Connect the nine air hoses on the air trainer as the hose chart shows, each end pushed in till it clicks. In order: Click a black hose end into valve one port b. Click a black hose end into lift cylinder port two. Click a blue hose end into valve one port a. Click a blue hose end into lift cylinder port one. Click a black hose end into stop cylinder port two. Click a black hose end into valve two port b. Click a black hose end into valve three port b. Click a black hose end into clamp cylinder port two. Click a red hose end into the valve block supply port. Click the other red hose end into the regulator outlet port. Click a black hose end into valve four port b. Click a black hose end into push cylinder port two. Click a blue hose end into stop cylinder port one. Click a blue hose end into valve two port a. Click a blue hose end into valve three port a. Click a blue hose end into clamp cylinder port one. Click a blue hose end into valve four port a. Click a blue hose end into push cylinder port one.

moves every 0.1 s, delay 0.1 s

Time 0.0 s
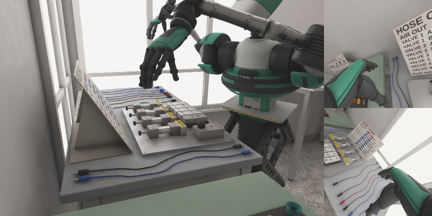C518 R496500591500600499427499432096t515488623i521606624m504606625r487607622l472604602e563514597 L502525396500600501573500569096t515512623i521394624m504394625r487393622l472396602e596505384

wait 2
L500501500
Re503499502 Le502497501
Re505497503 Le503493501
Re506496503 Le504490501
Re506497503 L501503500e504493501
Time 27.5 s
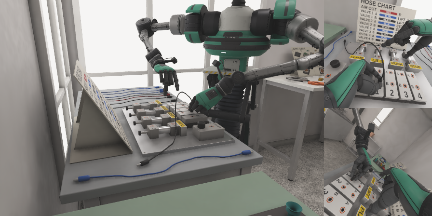C518 R510555482512591460541459419072t515488623i515605624m506544575r490540566l479539560e475487594 L535571477463571560578488562000t513463624i517442627m506455563r490457556l478458551e652510448

L503511501
hold
L503511501
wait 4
L502507501
L502503501
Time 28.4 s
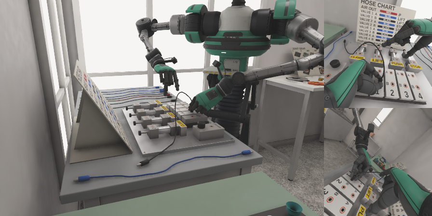C518 R510555482512591460541459419072t515488623i515605624m506544575r490540566l479539560e475487594 L535571477463571560578489562000t514463624i517442627m506455563r490457556l478458551e652510448

L501500500
L501498500
L501498500
hold
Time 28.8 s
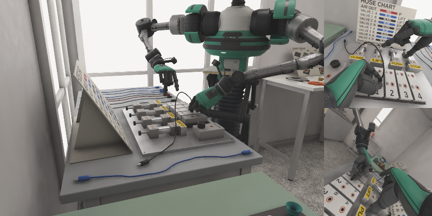C518 R510555482512591460541459419072t515488623i515605624m506544575r490540566l479539560e475487594 L535570477464571560578487562000t512463624i516442627m506455563r490457556l478458551e652510448

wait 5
Lt504481493i503522492
L501500500t501497499i501504499
Lt500501500i500499500
L501500499t501502500i501499500
L503494496t500502500i500499499
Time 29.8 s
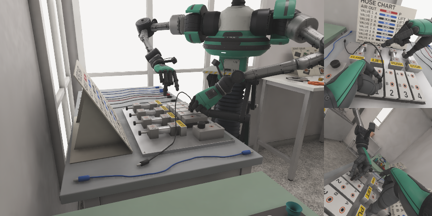C518 R510555482512591460541459419072t515488623i515605624m506544575r490540566l479539560e475487594 L535570477464571560578487562002t512465624i516439627m506455563r490457556l478458551e652510448

L506488491t500502500i500499499
L510478485t501506500i499494499m500501503r500501502l500501501
L513471481t502509500i499492499m500500504r500503504l501503503
L512463474501501499500t502507500i499494499m500503506r500502506l501502505
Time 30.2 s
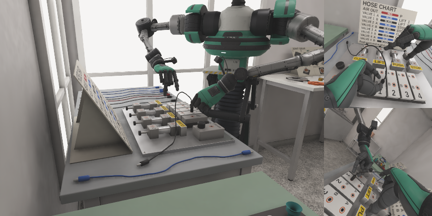C518 R510555482512591460541459419072t515488623i515605624m506544575r490540566l479539560e475487594 L538564472464572560578487562008t512469624i516436626m506456564r490458557l478459552e656502446

L507460469502503497500t502503500i500498500m500501507r500501503l500501503
L493463465503507492500m500500504r500500502l500500502e488479494
L479468466504512488500i500501500m500499504r500500502l500500502e467493493
L470475473506515485500
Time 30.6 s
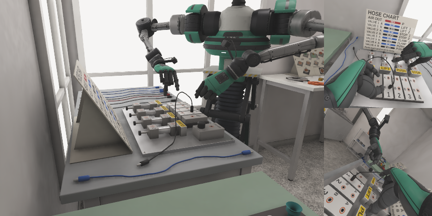C518 R510555482512591460541459419072t515488623i515605624m506544575r490540566l479539560e475487594 L539549460473572564580480556014t515474624i516432626m506457571r490460562l478461556e652493444

L468483479506515485500r500500502
L476490488504512488500m500499502r500500502l500500502
L487495495503508492500r500500502
L496498498501504496500r500500502
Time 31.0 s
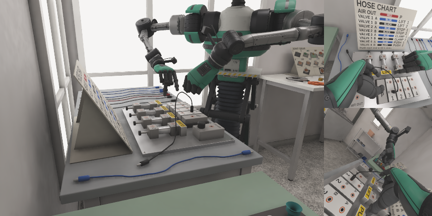C518 R509555482512591460541459419072t515488623i515605624m506544575r490540566l479539560e475487594 L529543452500570572584461538014t515474624i515432626m507457574r490460565l478461558e632492443

Ll501500501
L501500499
hold
L499500500
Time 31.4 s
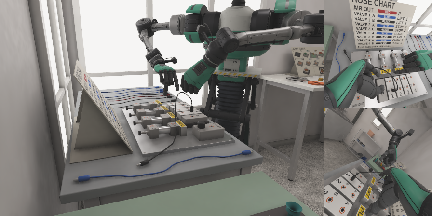C518 R510555482512591460541459419072t515488623i515605624m506544575r490540566l479539560e475487594 L529542452503569572584459536014t515474624i515432626m507456574r490460566l479461560e630492444

hold
hold
hold
hold
hold
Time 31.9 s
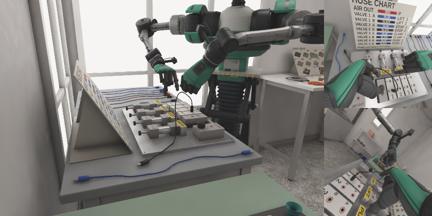C518 R510555482512591460541459419072t515488623i515605624m506544575r490540566l479539560e475487594 L528542452503569572584459536014t515474624i515432626m507456574r490460566l479461560e630492444

R500500499502499505500t500503501i500491502 L500500500498499500500
R499500497504498510500t500508502i500486502 L501500500496499500500
R495499491506496516500t500511501i500484501 L502500498494498500500
R490499483508495522500t500512501i500488500 L503500496492497501500
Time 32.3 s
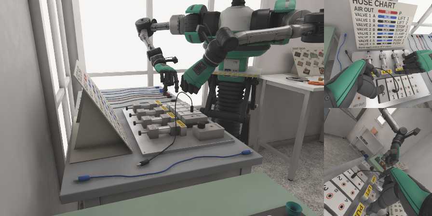C518 R509555481502594465549469418057t515495625i515592626m506544575r490540566l479539560e473487591 L529543452502573569583460539014t515474624i515432626m507456574r490460566l479461560e631490443

R485500473509494526500t500510500i500489500 L504501495490496501500
R483501465509494528500t500510500i500488500 L504503494488496500500
R482502458509493528500t500510500i500488500 L505503492488496500500
R482502453508493527500t500510500i500488500 L506504492488497500500
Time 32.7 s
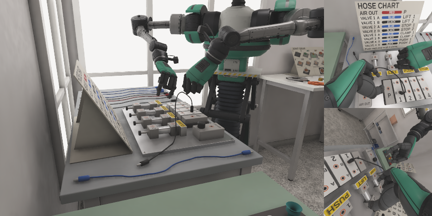C518 R501556468468592477562501422037t515508625i515577626m506544575r490540566l479539560e469483569 L530544449498583556581468550014t515474624i515432626m507456574r490460566l479461560e635486443

R484503449507493524500t500509500i500495500e504486430 L506505492487497500500
R486505448505493521500t500509500i500494500 L506504491487496501500
R487506448503494518500t500509500i500496500 L506505492488496501500
R488508448502494515500i500498500 L506505492489496500500
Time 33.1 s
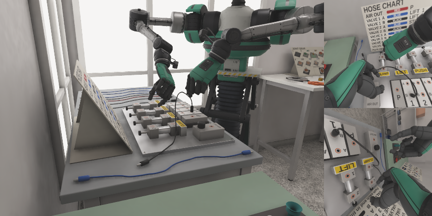C518 R494557446444580480565527429022t515519625i515569626m506544575r490540566l479539560e472479542 L532547444495591540578478559014t515474624i515432626m507456574r490460566l479461560e638482442

R489508447499495512500t500504499i500493499m500500499r500500499l500500499 L505505492489497500500
R490509447497496508500i500499500m500499500r500500499e521507458 L505504492488497500500
R492511447495497504500t500503499i500497499m500499500e522511463 L506505493488497500500
R493512448493498500500t500509498i501493498m500500499r500500499l500501499e523516466 L506505492488496500500
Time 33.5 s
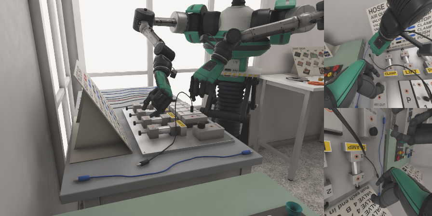C518 R489561424435572475564534432016t515524624i516566625m506543574r490540565l479539559e481482523 L535549441493597525575489565014t515474624i515432626m507456574r490460566l479461560e640479442

R495514448489500496500t500503500i500501500m500501500r500500501l500500501e523522471 L505505492488496500500
R497515450486502492500t500503500i500498500m500501500r500500501l501500500 L505505494487496500500
R499519457484504487500t500498501i499505501m500500501l501500501 L504504496488496500500
R499520465483505485500 L503503497489497501500
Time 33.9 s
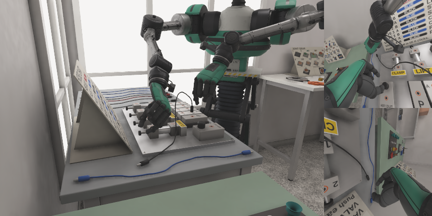C518 R488567403442573465565515425011t515528624i516564625m506544574r490540566l479539559e491493512 L537551437492599507571501570014t515474624i515432626m507456574r490460566l479461560e640479442

R499519479487504489500 L502502498491498500500
R500515490493502495500 L501501500494498500500e497498500
R499509497497500498500
R499505499
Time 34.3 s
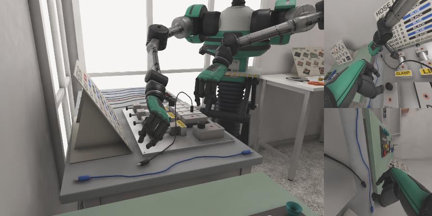C518 R488573397448575459562500422013t515527624i515567625m506543574r490540566l479539560e496500510 L537552436491600498569508572014t515474624i515432626m507456574r490460566l479461560e639479442

L500499500499500500500
R500501500499500500500
R500500500
hold
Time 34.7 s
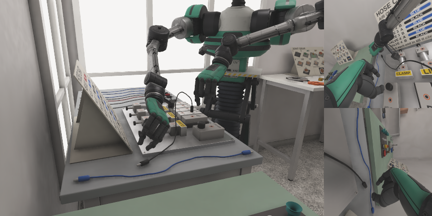C518 R488574396448574458562499422013t515527624i515567625m506543574r490540566l479539560e496501510 L537552436491600497569508572014t515474624i515432626m507456574r490460566l479461560e639479442

hold
hold
R501505499
R501511498
R502519496
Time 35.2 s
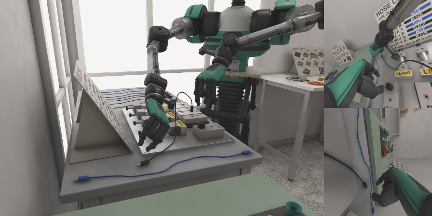C518 R488576396448574458562499422013t515527624i515567625m506543574r490540566l479539560e498502509 L537552436491600497569508572014t515474624i515432626m507456574r490460566l479461560e639479442

R502522495
R502521496
R501517498
R500514499
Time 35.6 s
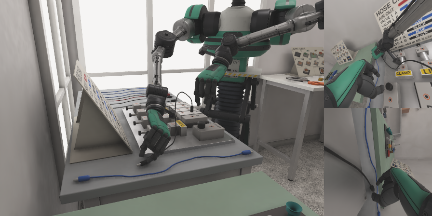C518 R489584394448574458562499422013t515527624i515567625m506543574r490540566l479539560e505509507 L537552436491600497569508572014t515474624i515432626m507456574r490460566l479461560e639479442

R500511500
R500506501
hold
hold
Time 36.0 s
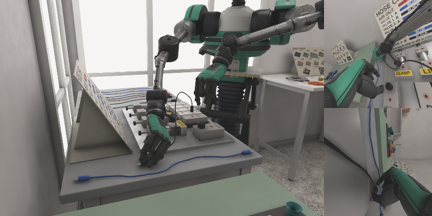C518 R489586394448574457562499422013t514527624i515567625m506543574r490540566l479539560e508512506 L537552436491600497569508572014t515474624i515432626m507456574r490460566l479461560e639479442

Rt502499501
R500504501t502502501i500499501
R500505501t501504500i500496500
R499506501t501506500i500496500
Rt502506500i501494500
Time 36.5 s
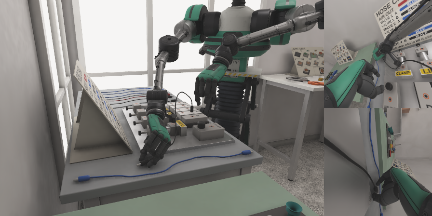C518 R489586394448574457562498422010t513529624i515565626m506543574r490540566l479539560e509512506 L537552436491600497569508572014t515474624i515432626m507456574r490460566l479461560e639479442

Rt502505500
Rt502505500i501494500
R498507502t501505500i501492500
R498507502502500500500t501505500i501492499
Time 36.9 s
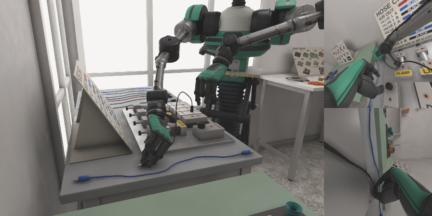C518 R489586394448573456562498422003t514535625i515562627m506543574r490540566l479539560e509513506 L537552436491600497569508572014t515474624i515432626m507456574r490460566l479461560e639479442

Ri501490499
Rt501505498i501491497m500500499r500500499
Rt502510496i502487495m500500497r500500497l500500498
Rt502514495i503483494
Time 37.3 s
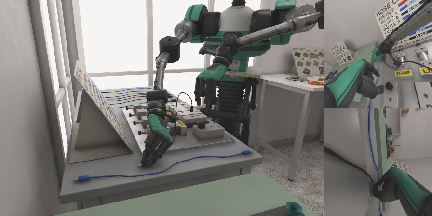C518 R489586394448574456563498422001t514536624i515561627m506543573r490540565l479539559e509513506 L537552436491600497569508572014t515474624i515432626m507456574r490460566l479461560e639479442

Ri503483494m500500497r500500497l501500497
Rt501511496m500500497r500500497
R498505504t502513495i504481493m500500497r500500497l501500497
R499499505t502515495i504479492m500500497r500500497
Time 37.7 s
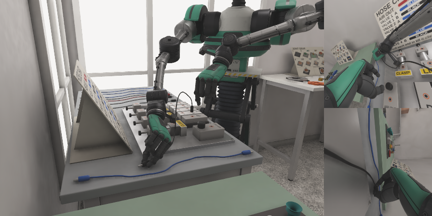C518 R489586394448574456563498422000t515537624i515561627m506544570r490540562l479539556e508513506 L537552436491600497569508572014t515474624i515432626m507456574r490460566l479461560e639479442

R499491507502500499500m500500497r500500497l500500498
R497478511501498493500m500500497l500500498
R493466514499497485500t502517494m500500497r500501497l500500498
R486464519500496478500t502516494i501483493m500500497l500501498
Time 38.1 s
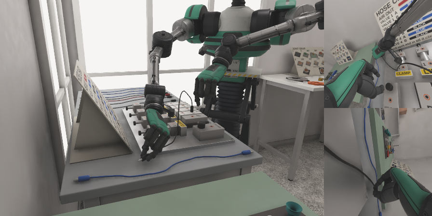C518 R488579397457579456563492423000t514536624i517559626m506544566r491540558l479539553e497506512 L537552436491600497569508572014t515474624i515432626m507456574r490460566l479461560e639479442

R481468522501495474500t503518494i502481493
R478473527503496472500
R479477531506498470500i503482493m500501498r499501499l500501499
R482479535509500470500
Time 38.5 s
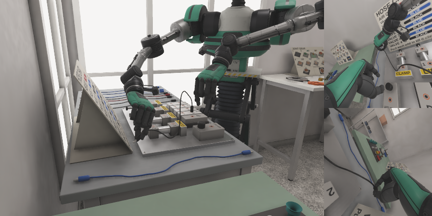C518 R481568408491591459559471425000t514536624i517559626m506544564r490541557l479541552e488510523 L537552436491600497569508572014t515474624i515432626m507456574r490460566l479461560e639479442

R485481538511502471500
R488484540513505473500r500502499l500501499
R491486540515508474500
R494487540516510475500e482491528
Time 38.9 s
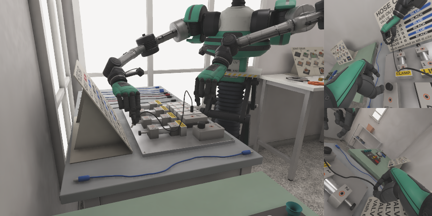C518 R478561425525593474541465416001t514536624i516559626m506545562r490543556l478542551e481508532 L537552436491600497569508572014t515474624i515432626m507456574r490460566l479461560e639479442

R496489539516511475500e483491530
R498491538516513476500
R501494538516515477500
R502496537515516479500
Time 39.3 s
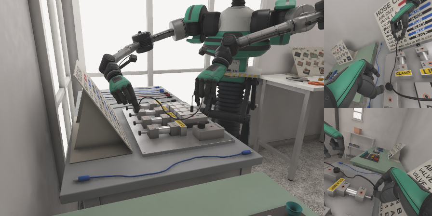C518 R478557441552584486513476404001t514536625i516559626m506545562r490543556l478542550e474505546 L537552436491600497569508572014t515474624i515432626m507456574r490460566l479461560e639479442

R504499537515517480500
R505504534514518480500
R506509532513518482500
R506514525509512488500
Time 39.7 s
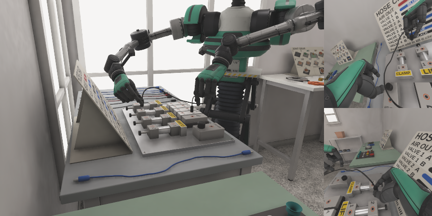C518 R480558455570570485483496401001t514536625i516559626m506545562r490543556l478542550e471502562 L537552436491600497569508572014t515474624i515432626m507456574r490460566l479461560e639479442

R506516517
R504515508t504516494i503484494e501502504
R502513503t504511496i502489496e501502499
R500508501500500499500t503509497i501492497e501502498
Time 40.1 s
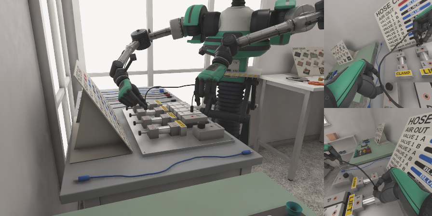C518 R482564460573567485479500402001t515535624i516559626m506545562r490543556l478542550e471503566 L537552436491600497569508572014t515474624i515432626m507456574r490460566l479461560e639479442

R500505501m500500501l500500501e501502500
Rr500500501
Rt500509497
hold
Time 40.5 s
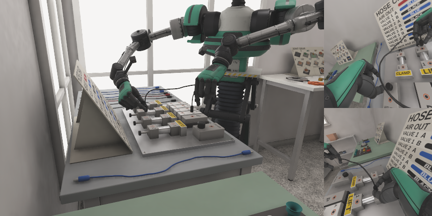C518 R482565460573566485479500402001t516535624i516559626m506545563r490543556l478542551e471504565 L537552436491600497569508572014t515474624i515432626m507456574r490460566l479461560e639479442

R500500500
hold
hold
hold
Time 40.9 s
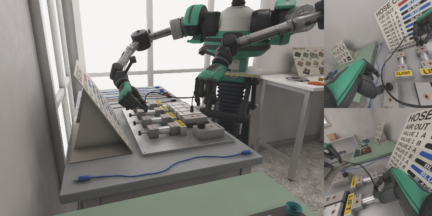C518 R482565460573566485479500402001t516535624i516560626m506545563r490543557l478542551e471504565 L537552436491600497569508572014t515474624i515432626m507456574r490460566l479461560e639479442

R501501501499500503500
R502502501498500505500
R501504501498500503500
R500505501
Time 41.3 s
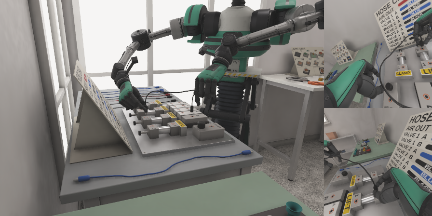C518 R482567460570569483479498402001t515535624i516560626m506545563r490543557l478542551e471504566 L537552436491600497569508572014t515474624i515432626m507456574r490460566l479461560e639479442

hold
R500501500
hold
hold
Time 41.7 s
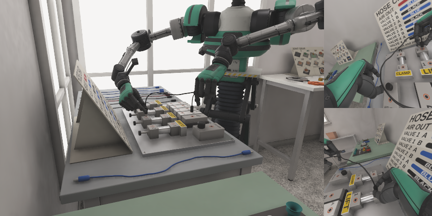C518 R482568460570569483479497402001t515535624i516560626m506545563r490543557l478542551e471504566 L537552436491600497569508572014t515474624i515432626m507456574r490460566l479461560e639479442

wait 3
R500501500
R500503500
R500503500t499509498
R500502500
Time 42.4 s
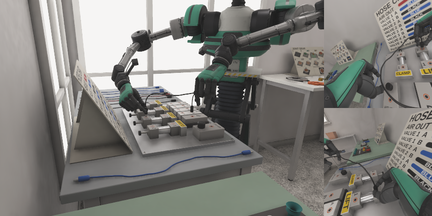C518 R482568460570569483479497402001t515536624i516560626m506545563r490543557l478542551e472505566 L537552436491600497569508572014t515474624i515432626m507456574r490460566l479461560e639479442

R501502500
R501502500
hold
Rt501510496i502490497
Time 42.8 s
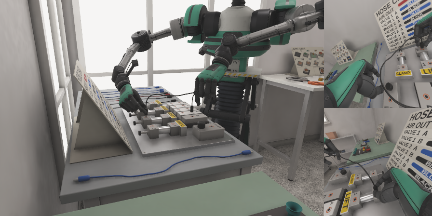C518 R482569460570569483479497402001t514535625i516559626m506545563r490543557l478542551e472505566 L537552436491600497569508572014t515474624i515432626m507456574r490460566l479461560e639479442

Rt501512496i502488497
R500501500t501514495i502486496
Rt500509497i501490497r500500499
Rt501511497i502489497
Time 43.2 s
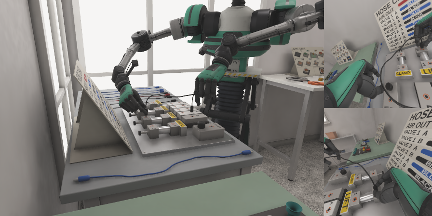C518 R482569460570569483479497402001t515536624i516559626m506545563r490543557l478542551e472505566 L537552436491600497569508572014t515474624i515432626m507456574r490460566l479461560e639479442

Rt501512496i502487496
Rt501514495i502485495m500500499
Rt501516495i502484494
Rt501517494i503482493
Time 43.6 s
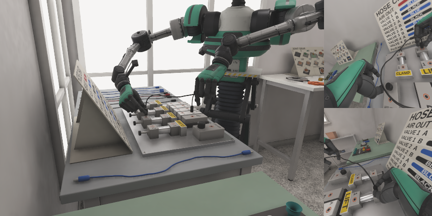C518 R482569460570569483479497402001t515536624i516559626m507545563r490543556l478542551e472505566 L537552436491600497569508572014t515474624i515432626m507456574r490460566l479461560e639479442

Rt503525490i505475489
R500502500t503527488i505473488
Rt503528488
R501503501
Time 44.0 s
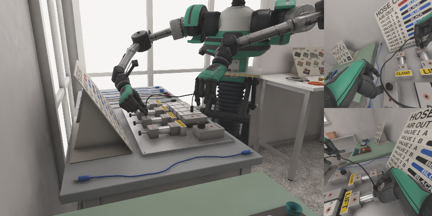C518 R482569460570569483479497402000t515536624i516558626m507545562r490543556l478542551e472505566 L537552436491600497569508572014t515474624i515432626m507456574r490460566l479461560e639479442

Ri505473487
R500503500l501500499
R500503500
R500504501500500500500t503527488
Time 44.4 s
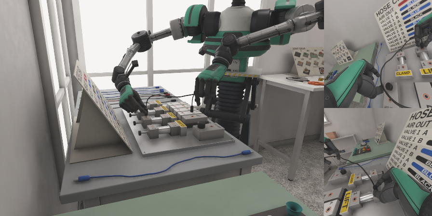C518 R482570460570569483479497402000t515536624i516558626m507545562r490543556l478542551e472505566 L537552436491600497569508572014t515474624i515432626m507456574r490460566l479461560e639479442

R500505501
R500507501
hold
hold
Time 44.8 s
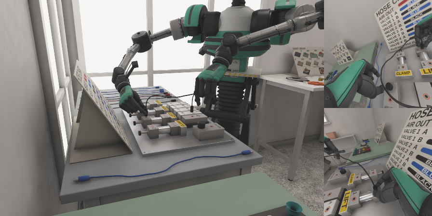C518 R482570460570569483479497402000t515536624i516558626m507545562r490543556l478542551e472506565 L537552436491600497569508572014t515474624i515432626m507456574r490460566l479461560e639479442

R501504501
hold
hold
hold
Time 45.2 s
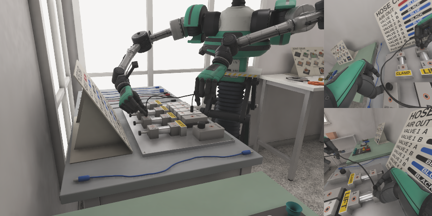C518 R482571460570569483479497402000t515536624i516558626m507545562r490543556l478542551e472506565 L537552436491600497569508572014t515474624i515432626m507456574r490460566l479461560e639479442

R501505501
R501507501t502529486i505472486
R501509501
R501511502i505471486
R501512502
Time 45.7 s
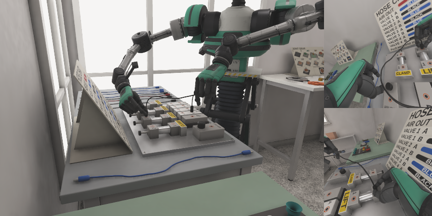C518 R482571460570569482479496402000t516537624i517558626m507545562r490543556l478542551e472507565 L537552436491600497569508572014t515474624i515432626m507456574r490460566l479461560e639479442

R501513502e503509501
R501513503t502528487i505469485
R502511502
R502511503
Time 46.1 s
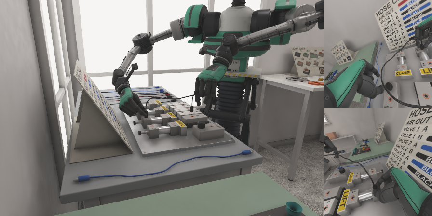C518 R482572461570569482479496402000t517537624i516559626m507545562r490543556l478542551e473509566 L537552436491600497569508572014t515474624i515432626m507456574r490460566l479461560e639479442

R502511502
hold
hold
hold
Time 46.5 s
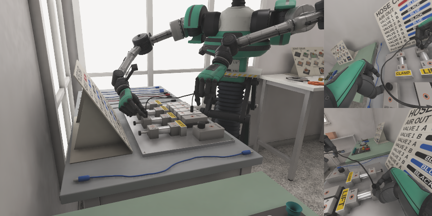C518 R481573461570569482479496402000t519538623i516558626m507545562r490543556l478542551e473509565 L537552436491600497569508572014t515474624i515432626m507456574r490460566l479461560e639479442

R502504501t499521492i504477490
R500501500t499507498i501492498
R500500499t500499500i499500500
Rt500499500i499501500
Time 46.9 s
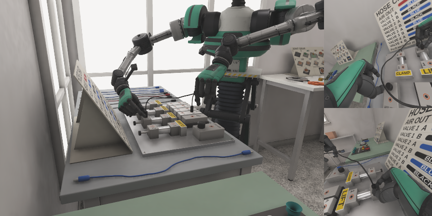C518 R481573461570569483479497402000t519536624i516559626m507545562r490543556l478542551e473509565 L537552436491600497569508572014t515474624i515432626m507456574r490460566l479461560e639479442

R502496500t500499499i499502499
R502492499t500499499i500502499
R502488498t500495500i499506500m500500502r500499502l500499501
R501487499t498492501i499506500l501497503
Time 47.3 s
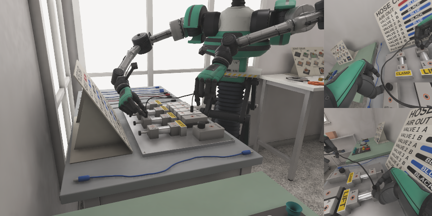C518 R482571460570569483479497402005t518533624i515562625m507545563r490543556l478542551e472507566 L537552436491600497569508572014t515474624i515432626m507456574r490460566l479461560e639479442

R501489499t497492501i500504500m500500505r500498506l500499504
R500492500t497497500m500499508r500499504l500499503
R500495500t498500500i500499500l500499505
R500497500m500501504r500498503
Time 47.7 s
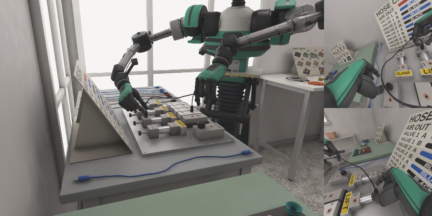C518 R482567460570569483479497402012t515527624i515566626m507544570r490541561l478540555e472506567 L537552436491600497569508572014t515474624i515432626m507456574r490460566l479461560e639479442

Rm500500502r500498503l501500504
Rm500500502r500499503l501500502
Rm499499503
Rr500501501l500500501
Rr500501501
Rr500501501
